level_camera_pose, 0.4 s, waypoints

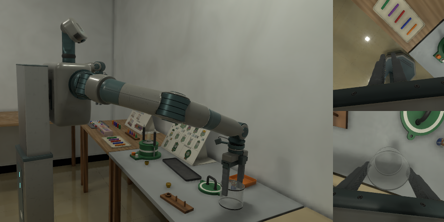R 305 501 1063, 0 100 0, 73 0 68, 100. L -473 270 1871, 0 100 0, 98 0 -19, 16. Base. Camera 1348, 1 16 99, 100 -4 0
R576625516500600500573500568100 L382568718500600500598500481016 B500500500

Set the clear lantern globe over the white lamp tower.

R557602546500600500573500568090
